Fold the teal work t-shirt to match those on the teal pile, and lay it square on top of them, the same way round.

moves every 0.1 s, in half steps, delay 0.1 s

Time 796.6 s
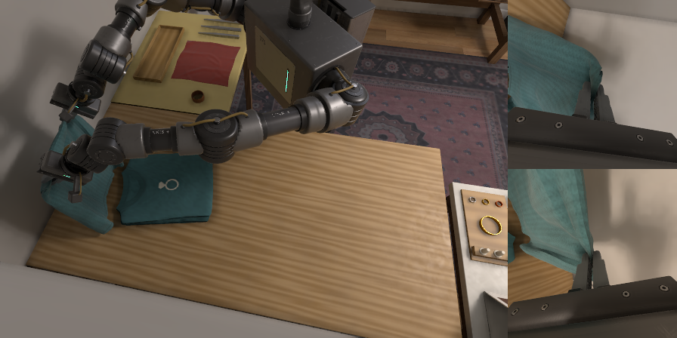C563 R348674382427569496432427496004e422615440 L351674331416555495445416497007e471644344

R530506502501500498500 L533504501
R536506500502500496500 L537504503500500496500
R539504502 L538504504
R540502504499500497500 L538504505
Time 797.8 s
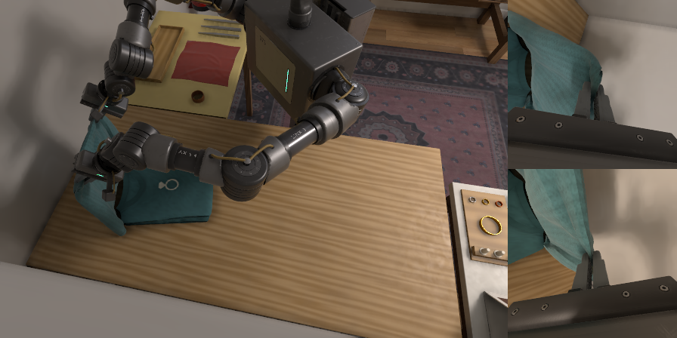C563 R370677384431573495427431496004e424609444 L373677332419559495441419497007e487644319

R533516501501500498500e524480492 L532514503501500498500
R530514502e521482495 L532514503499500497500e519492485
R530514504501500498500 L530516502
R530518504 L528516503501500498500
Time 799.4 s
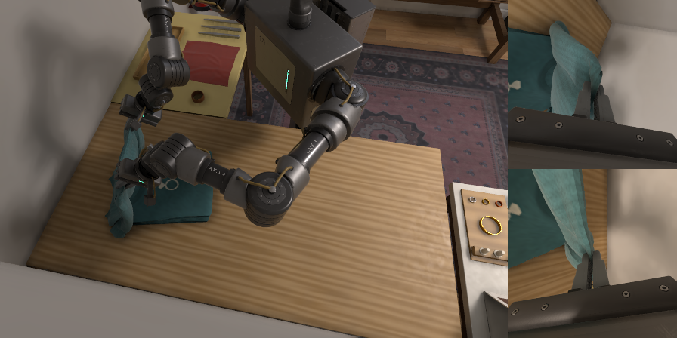C563 R391690385435576496424435496004e431607439 L393691334423564496436423496007e500650306

R515518501 L515518501
R513514502 L513516500501500498500
R511512501 L511514501501500498500
R511510501 L511510501
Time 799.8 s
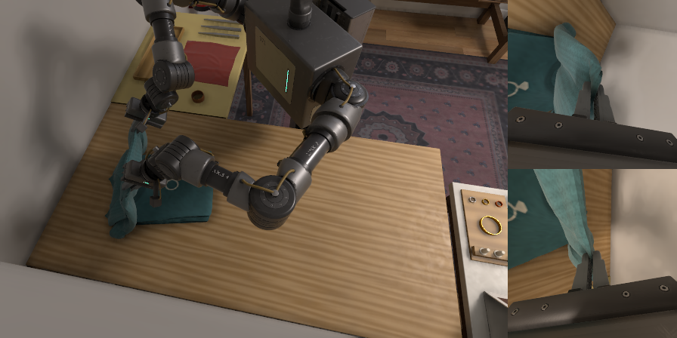C563 R394694385436576496424435496004e431608437 L397694334424565496435424497007e502652304

R508510502 L509508500
hold
L502504501
hold
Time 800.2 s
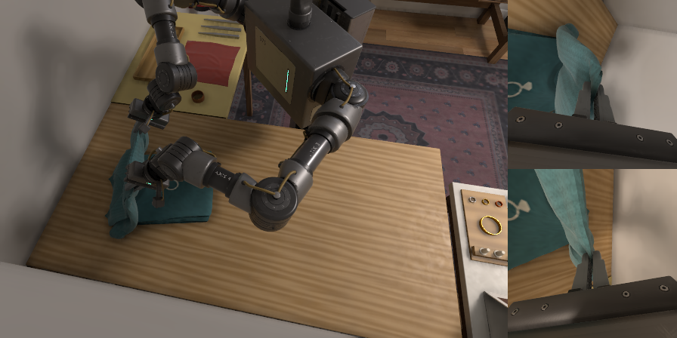C563 R395695385436576496424435496004e431609437 L398695334424565496435424497007e503652304

hold
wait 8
R504502500 L502502501
R508502502 L505502503
R512502504 L510504503
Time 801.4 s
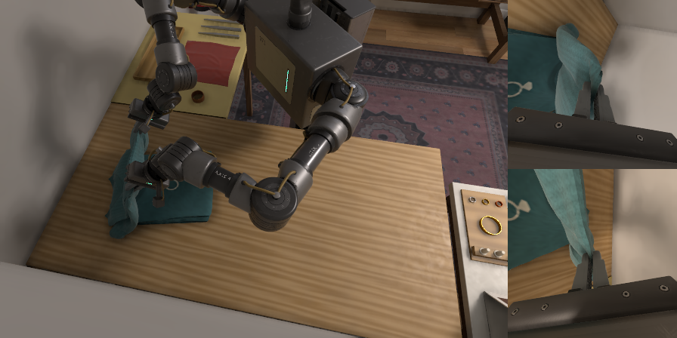C563 R395695385436576496424436496004e431609436 L398695334425565496435424497007e503653304

R513502504501502498500 L513506504501500498500
R518502504 L515508505501502498500
R521504506 L517508506
R521506506500502500500 L518508504501502498500
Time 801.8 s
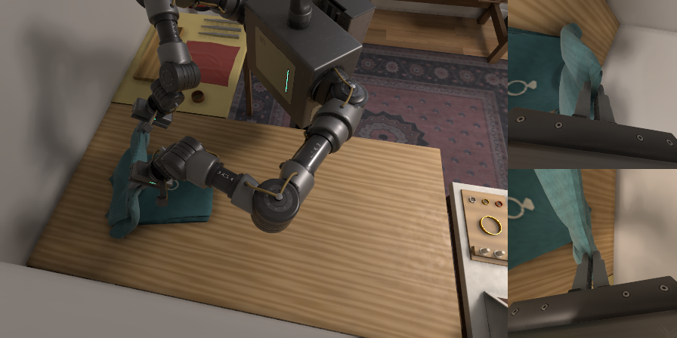C563 R398695386436577497423436496004e432608436 L401696335425566496434425497007e504653303

R522506504 L520508505
R522506504500502500500e519486494 L518510504499502497500
R522506504500502500500e523482494 L518512504
R522506504501502498500e526482493 L519512503
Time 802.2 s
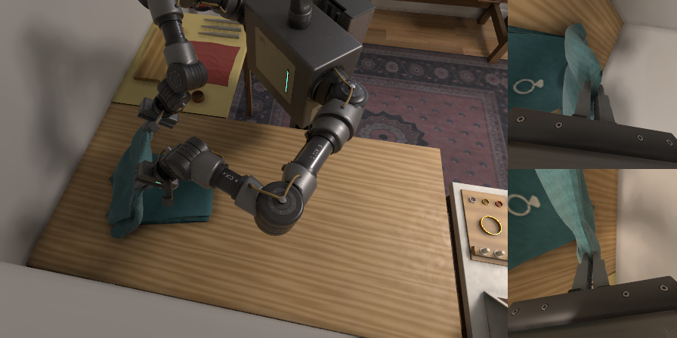C563 R403696387436577498423436497004e434607435 L404698336426567498433426498007e506653301

R523508503501502498500e524486492 L521514504500502500500
R523512503501502498500e520490492 L519516503501504498500
R523516503 L519518503
R521518502500502500500 L519518503501502498500
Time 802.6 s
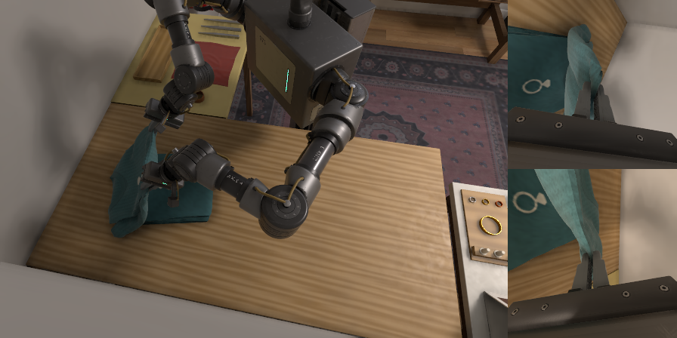C563 R407698388437577499423437498004e438606433 L408700336426567499433426499007e508655300

R521518502 L519518503
R520518501498504499500 L517516502501502498500
R517516502 L513514500
R513514500501502498500 L510512498e506490496
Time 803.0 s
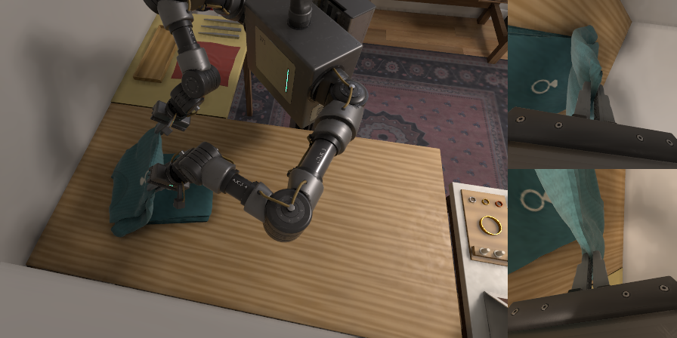C563 R411701388437577500423437500004e440607430 L411703337427568500432427499007e511657298

R509510500 L507510499498502499500e508490497
R504506500
L504502502
hold
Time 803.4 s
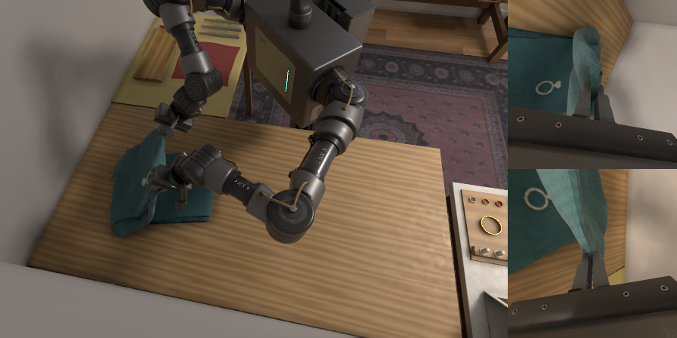C563 R413703388437578500422437500004e441608429 L413705337427568500432427500007e512656298

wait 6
R504504502 L502504501
R508506502 L506506501501500498500
R511510501499500497500 L511510501
R513514500500500496500 L513512500500500496500
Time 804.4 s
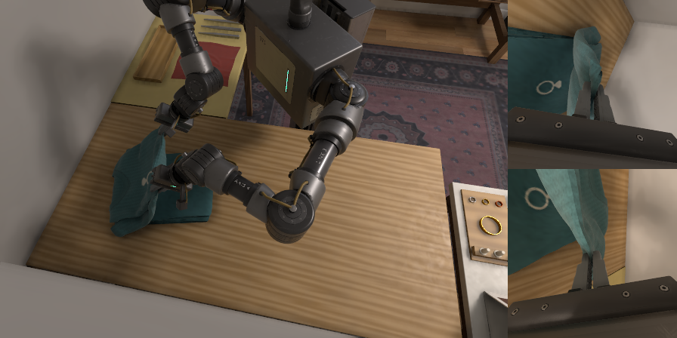C563 R413703388437578500422437500004e441608428 L414705337427569500431427500007e512657298

R518518500500500496500 L516516499501500494500
R521520499501500494500 L518518500499500493500
R522522500499500493500 L521522499499500493500
R522522500499500493500 L522522500499500493500
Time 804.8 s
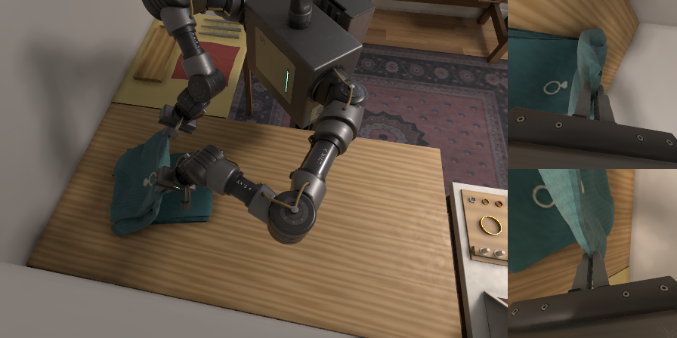C563 R416705388439579500421439500004e440610427 L416707337429571500429429500007e513657297

R522524500500500496500 L521524502502500492500
R522524500501500494500 L521524502500500491500
R524526501501500494500 L521526499500500491500
R521526502499500493500 L521526499499500493500
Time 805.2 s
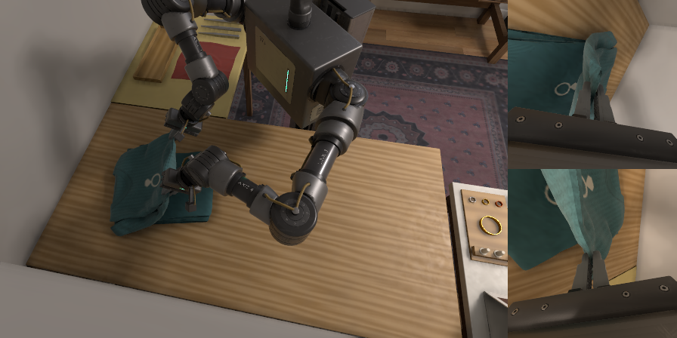C563 R420710388443582500418443500004e440612426 L420711337433574500426433500007e514658297

R522528500499500493500 L520526501501500494500
R522528500499500493500 L521528502500500491500
R524530501501500494500 L522528500500500491500
R522530500501500494500 L522530500499500493500
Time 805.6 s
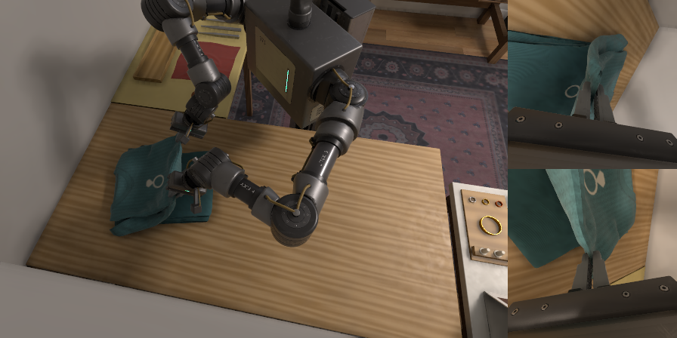C563 R425715388447585500415447500004e439615424 L425717337437578500422437500007e514659296

R522530500499500493500 L520530501501500494500
R522530500 L520528501501500494500
R520528501500500496500 L516526499501500494500
R515524501500500496500 L513522500499500493500
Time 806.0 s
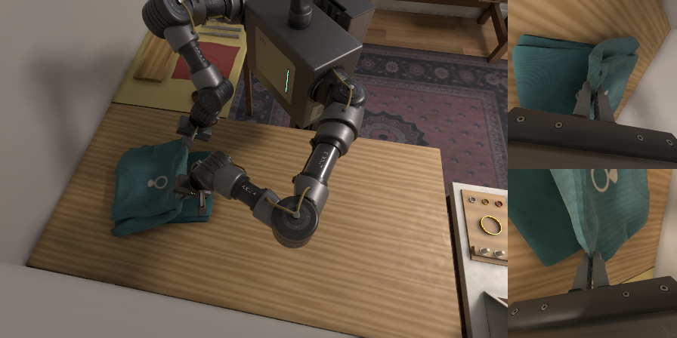C563 R429720388450587500413450501004e439619422 L429722337441580500420441500007e515661296

R511520501 L512518499
R506514501499500497500 L508514502
R504508500 L506510501501500498500
hold
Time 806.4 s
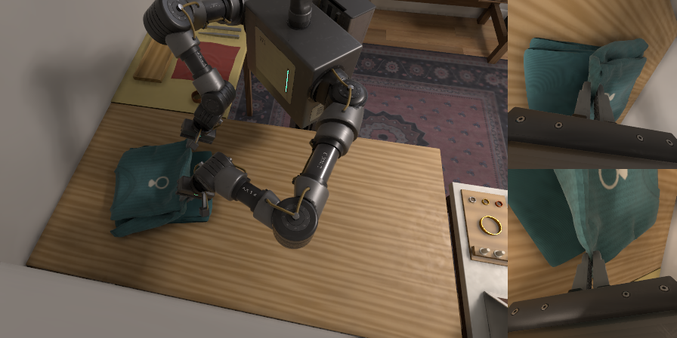C563 R432725388452588500412452501004e439622421 L431726337444583500417444500007e515663296

R502502501
hold
hold
hold
hold
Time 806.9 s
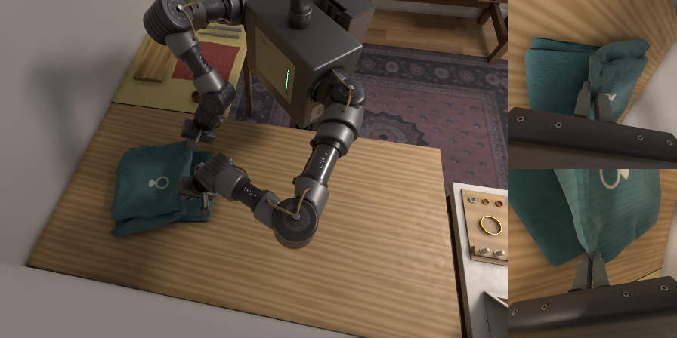C563 R432725388452588500412452501004e438622421 L432727337444583500417444500007e516663296

hold
L499502502
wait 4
R496498500 L496496500499500502500
R491492500499498502500 L491492500
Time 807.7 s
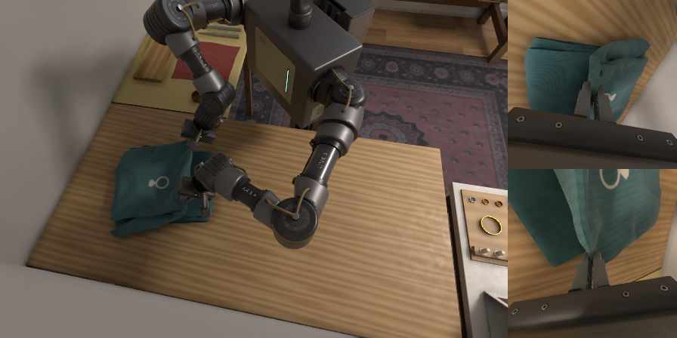C563 R432725388452588500412452501004e438622421 L431727337444583500417444500007e515663296

R487486500500498504500 L487486500500498504500
R484484501500498504500e509476509 L484484501500498504500
R479480501499500506500 L480480499499498506500
R475476501501498507500 L478478500498500508500e494478504
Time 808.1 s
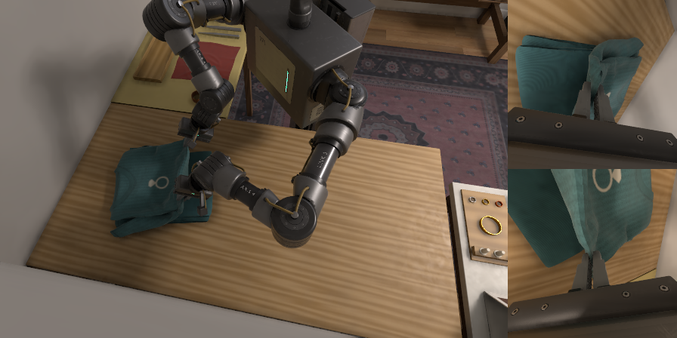C563 R430723388451587499413451500004e439620422 L429724337442581500419442499007e515662296

R470474501501498507500 L473474500500500509500
R467470499501498507500 L470472501500498509500
R464468500500498509500 L466468501500498509500
R462464501500498509500 L462464501500498509500
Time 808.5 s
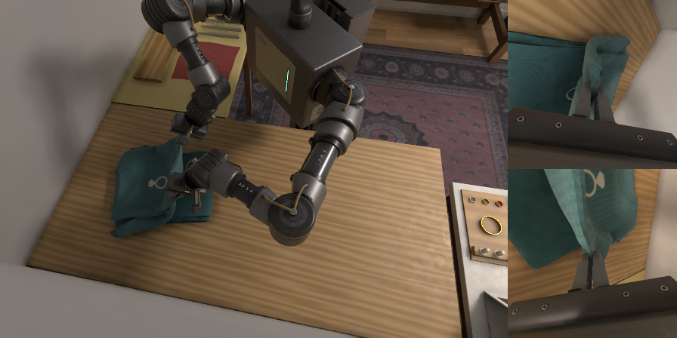C563 R424717388446584499416446499004e439616424 L424719337437578499422437499007e513660297

R460462500498498508500 L460462500500498509500
R455460500498500508500 L460462500499498511500
R455460500501500507500 L459462502499500511500
R454460502501500507500 L458460499500500509500
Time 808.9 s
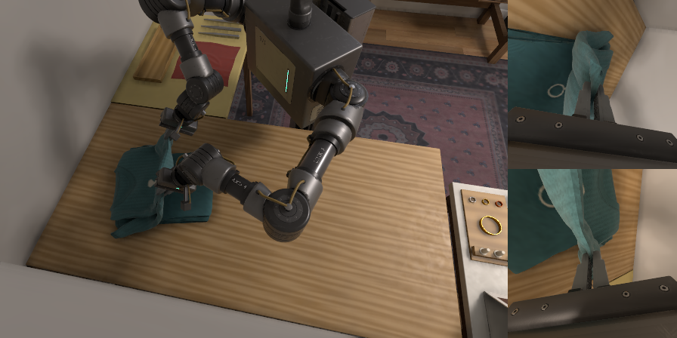C563 R415708388441581498419441498004e438612428 L415710337432573498427432498007e510657299

R455460500 L458460499500500509500
R453460499500500504500 L457460501500500509500
R453462501500500504500 L457462501500500509500
R454462502499500506500 L457462501501500507500
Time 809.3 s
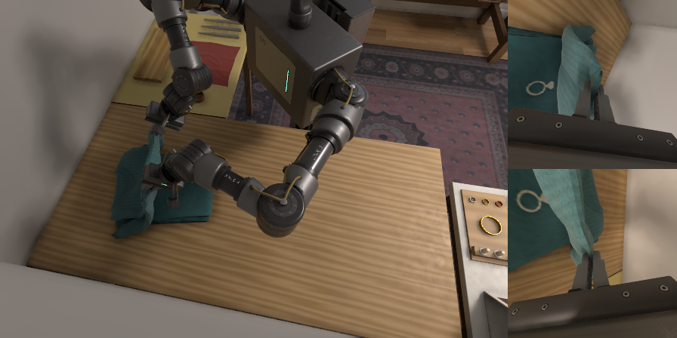C563 R406700388439579499421439498004e436608433 L407702337428569498431428499007e507655301

R453462501 L457462501501500507500
R455462500500500504500 L457462501501500507500
R453462501 L455462500499500506500
R454462502500500504500 L455462500499500506500
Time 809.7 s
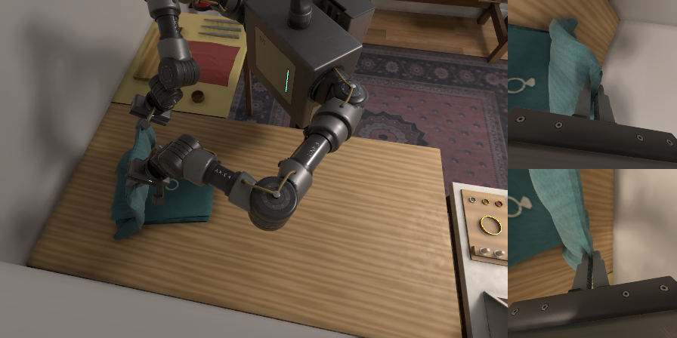C563 R396692388436577498423436498004e434605437 L398694337425566498434425498007e502652304

R453462501e504478520 L456462503499500506500
R453462501500500504500e504480518 L457462501499498506500
R457464501 L459464502499498506500
R459466502500498504500 L459468502500500504500
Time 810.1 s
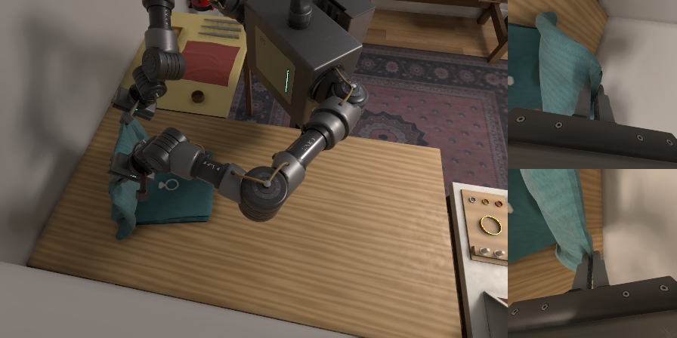C563 R387684388435576499424435498004e434602441 L389686337423563498437423498007e497649308

R459470502 L461472503500500504500
R459476502500500504500 L463476502500500504500
R465482503 L466480501
R470484503 L468484502e480476526
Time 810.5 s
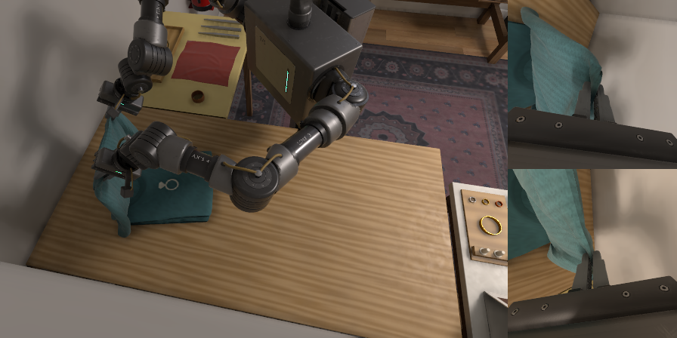C563 R378678388433574498426433498004e433601443 L381681337421561498439421499007e493646313

R472486502499500502500 L473486500501500503500e486480520
R477488502 L479488503
R481492502 L483490503
R484494501501500503500e495502506 L486494502499500502500
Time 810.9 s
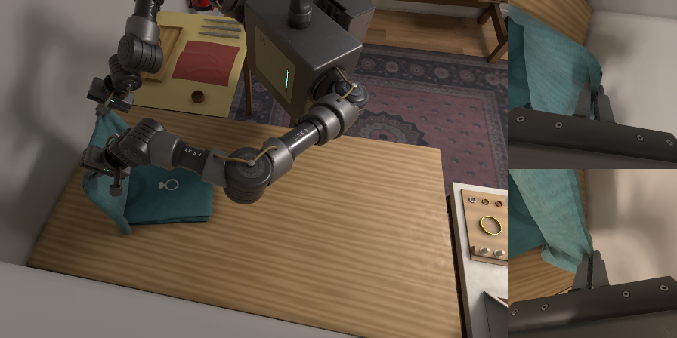C563 R373675388433574498426433498004e432601444 L376678337421561498439421498007e489643317

Re495502506 L491498500
R497500501
L500500500
hold
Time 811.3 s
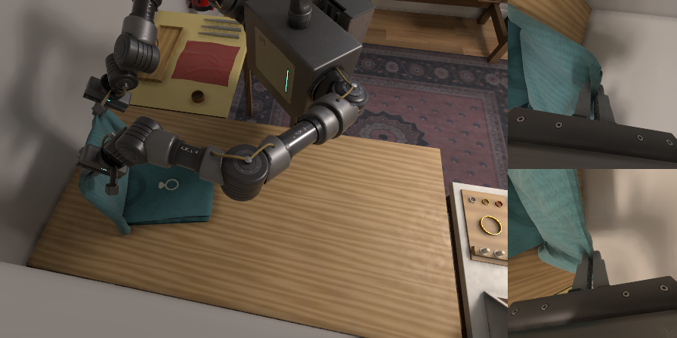C563 R371675388432574498427432498004e430602445 L374677337420560498440420499007e488643319

hold
hold
hold
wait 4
R504502500 L504504500
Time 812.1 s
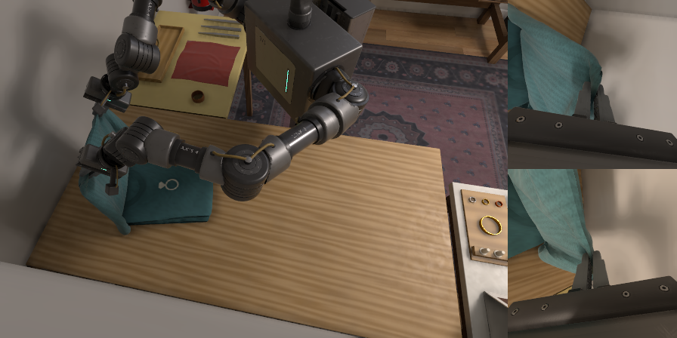C563 R371675388432573498427432498004e431602444 L374677337420560498440420499007e488643319

R508504502 L509506500
R513506500 L513508500500500500500
R517508502 L516510499501500498500
R520512501498500499500 L520512501
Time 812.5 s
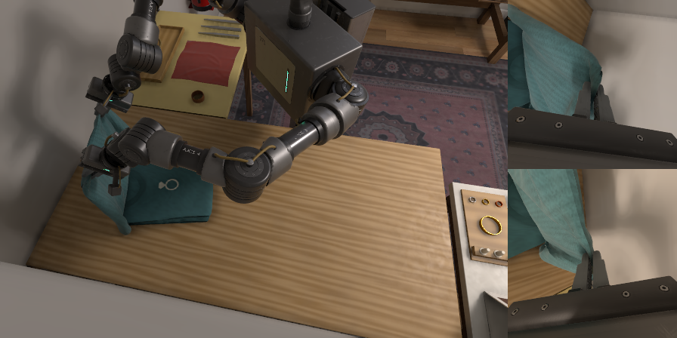C563 R373675388432573498427432498004e431602444 L376678337420560498440420499007e488643317

R522514500 L521514502499500497500
R526516502 L524518501499500497500
R529518501501500498500 L527520500
R531520500 L530522499501500498500
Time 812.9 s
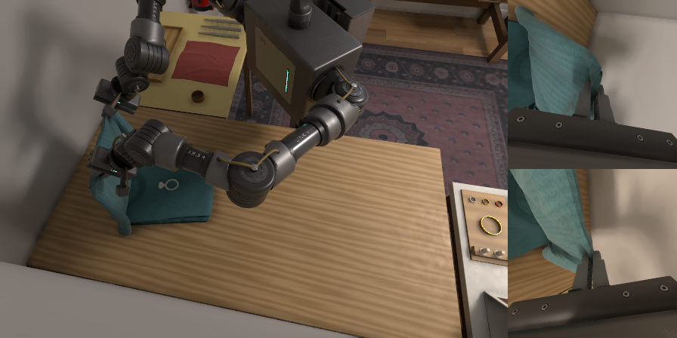C563 R378678389433574498426432498004e431602444 L380681337422562498438422498007e491644315

R532524498501500498500 L531524500502500496500
R531526500501500498500 L530526497500500496500
R531528500 L530526499500500496500
R531530500499500497500 L530528499500500496500
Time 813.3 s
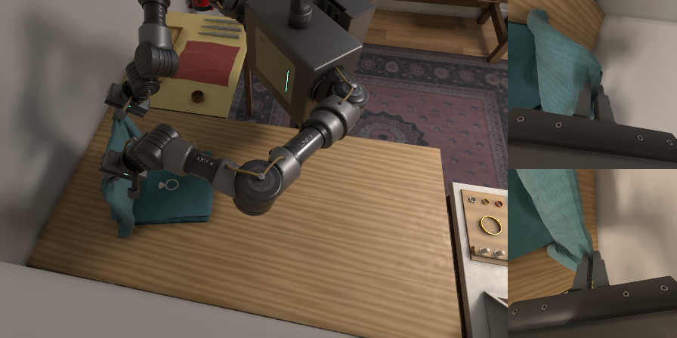C563 R384682388434575498425434498004e432602443 L386685337423564498436423498007e494647311

R530532497499500497500 L530528499
R530532497500500496500 L530528499500500496500
R530532497 L528528498500500496500
R530532499500500496500 L530530499500500496500
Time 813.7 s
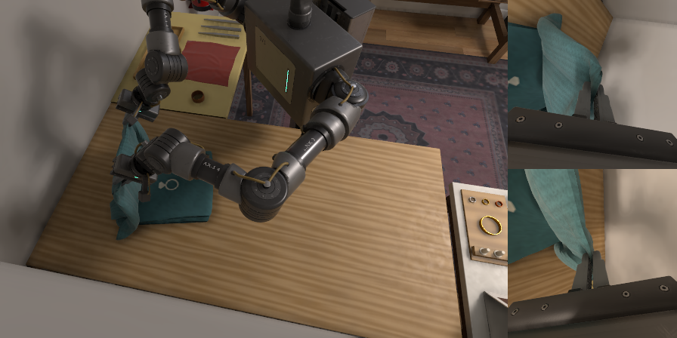C563 R390688388435576498424435498004e432604441 L392690337425566498434425498007e497649308

R530530499 L530528499500500496500
R532528498500500496500 L530526497500500496500
R535528497 L530526497500500496500
R534526499500500496500 L533526496500500496500
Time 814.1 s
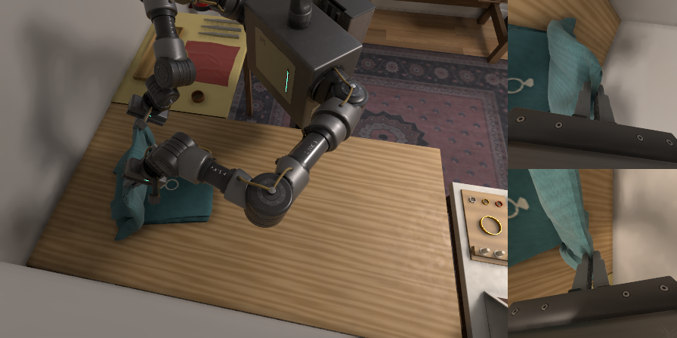C563 R396694388437578498422437498004e432606438 L398696337427568498432427498007e500651305

R532524498 L532524498501500494500
R532524498500500496500 L533524501501500494500
R534526499500500496500 L534524499501500494500
R534526499500500496500 L533524496500500496500e517496488
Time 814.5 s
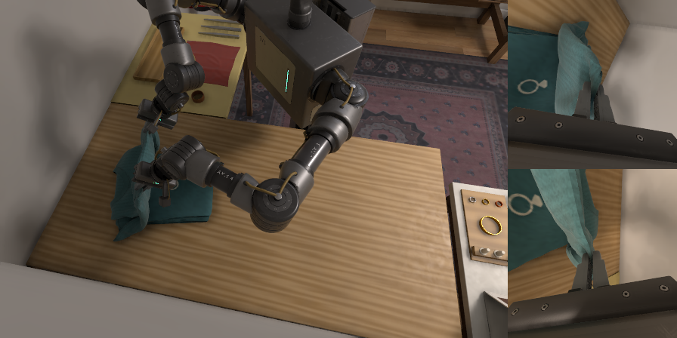C563 R403699387439579498421439498004e433608435 L404700336430571498429430498007e503653303

R535524497500500496500 L532522498501500494500e519492489
R535524497501500494500 L532524498501500494500
R534526499 L531524500499500493500
R531528500500500496500 L531526500499500493500
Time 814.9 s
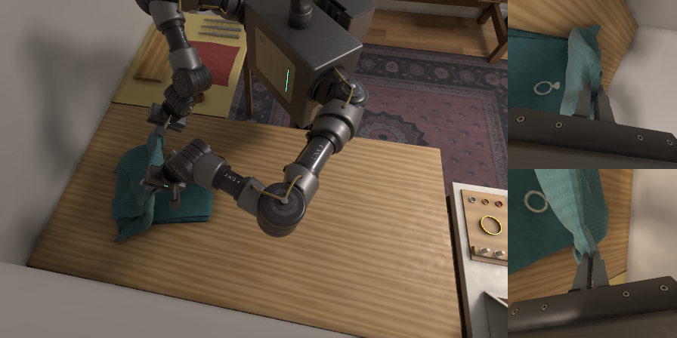C563 R410703387442582498418442498004e434610433 L411705336432574498426432498007e507653301

R531528500501500494500 L531526500499500493500
R531528500501500494500 L531528500502500492500
R531528500501500494500e509502491 L529528501502500492500
R531530500499500493500 L529530501500500491500
